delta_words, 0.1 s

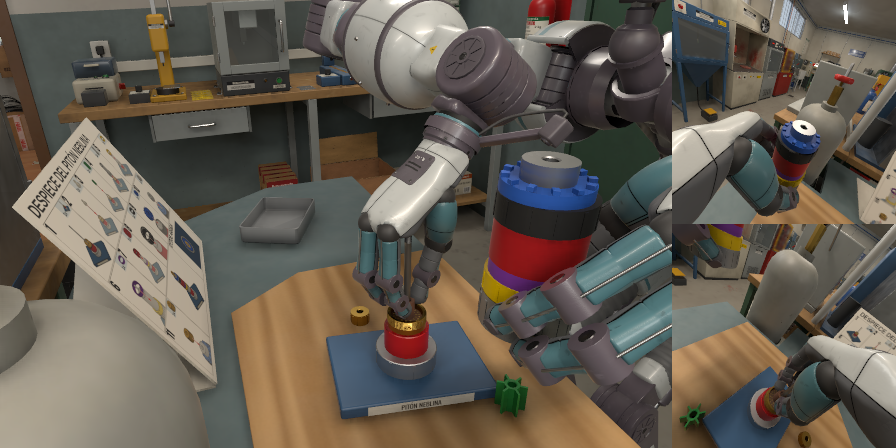R 68 307 477, 0 100 1, -88 1 -48, 8, tips 21 43 153, 34 73 155, 9 69 154. L 122 183 271, -66 67 33, 45 0 89, 50, tips 22 -22 153, 34 -92 155, 9 -93 154. Camera 427, -2 41 91, 100 4 0

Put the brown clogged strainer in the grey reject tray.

R up 14 close 8t501507498i499495499m500496499 L right 1 up 1 close 15t504471493i498517496m499514496
